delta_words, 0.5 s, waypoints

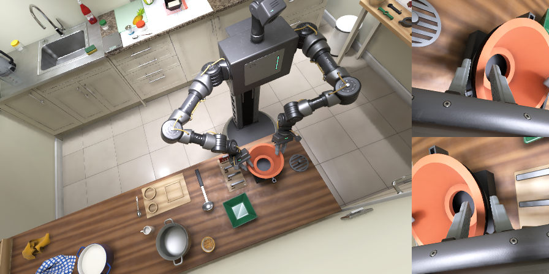R 29 1188 348, 46 84 -28, -86 35 -37, 32. L 213 1187 426, -13 83 -54, -86 -37 -36, 32. Base. Camera 1348, -16 89 42, 98 18 0

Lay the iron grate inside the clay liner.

R left 10 up 21 away 4 tipleft 1 open 4 L right 10 up 24 away 16 tipaway 0 open 14 B500500500
